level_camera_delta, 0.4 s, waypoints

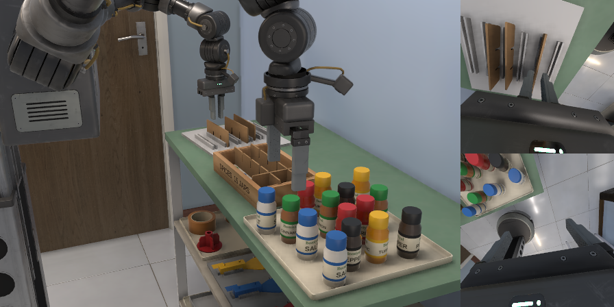R 81 323 761, 0 100 0, 23 0 -97, 110. L -54 496 1612, 0 100 0, -88 0 -47, 16. Base. Camera 1375, -1 36 93, 100 2 0

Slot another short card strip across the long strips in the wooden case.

R500500500 L500548501500500500500 B500500500
